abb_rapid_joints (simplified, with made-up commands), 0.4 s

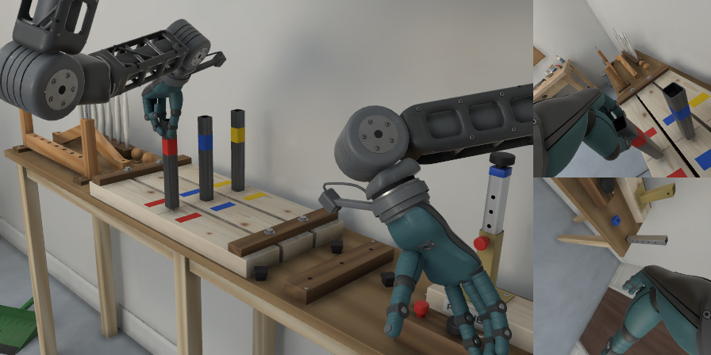R joints 0 44 -121 121 13 -104 154, -236 -246 197, -77 -11 -63, 45 -79 -41, 96, tips 15 -12 123, 21 106 124, 4 106 125, -13 107 122. L joints -22 17 -8 122 -22 -86 71, 361 328 223, -1 0 -100, -55 -84 1, 11, tips 16 -35 122, 25 -68 125, 5 -53 120, -10 -40 60. Torso joints 611. Base. Camera -816 -216 565, 91 25 -33, 27 -96 1
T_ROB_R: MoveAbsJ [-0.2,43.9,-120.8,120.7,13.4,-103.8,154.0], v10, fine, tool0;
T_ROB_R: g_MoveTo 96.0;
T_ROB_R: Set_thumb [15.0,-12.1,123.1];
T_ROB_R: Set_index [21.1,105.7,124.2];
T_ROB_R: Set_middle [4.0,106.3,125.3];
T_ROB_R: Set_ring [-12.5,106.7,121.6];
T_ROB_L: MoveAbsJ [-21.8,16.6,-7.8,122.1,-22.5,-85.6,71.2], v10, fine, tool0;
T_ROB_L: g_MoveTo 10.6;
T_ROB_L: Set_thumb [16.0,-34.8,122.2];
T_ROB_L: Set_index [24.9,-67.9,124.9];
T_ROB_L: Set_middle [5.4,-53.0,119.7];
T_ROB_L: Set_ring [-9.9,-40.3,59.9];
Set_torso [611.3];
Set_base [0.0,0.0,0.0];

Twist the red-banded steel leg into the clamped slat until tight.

T_ROB_R: MoveAbsJ [-0.1,44.1,-120.8,121.0,13.4,-104.0,154.0], v10, fine, tool0;
T_ROB_R: Set_thumb [14.9,-12.0,123.1];
T_ROB_R: Set_index [21.1,105.6,124.2];
T_ROB_L: MoveAbsJ [-29.9,43.0,-5.0,123.7,8.9,-55.3,44.4], v300, fine, tool0;
T_ROB_L: g_MoveTo 0.0;
T_ROB_L: Set_thumb [21.6,-76.0,98.1];
T_ROB_L: Set_index [19.8,-36.0,111.9];
T_ROB_L: Set_middle [5.3,-49.2,119.9];
T_ROB_L: Set_ring [-10.0,-42.1,56.2];
Set_torso [610.1];
Set_base [0.1,0.2,0.0];
